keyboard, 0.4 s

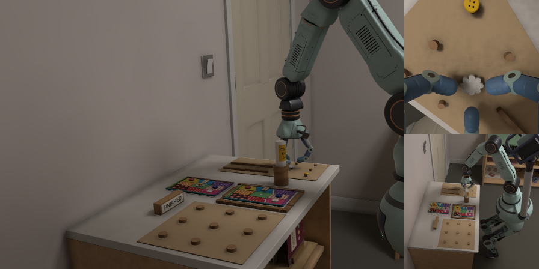R 269 427 1387, 0 100 0, -99 0 17, 35, tips 0 -26 132, 22 12 132, -22 13 132. Base. Camera 1253, -2 22 98, 100 7 0

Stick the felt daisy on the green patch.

> f14 x1
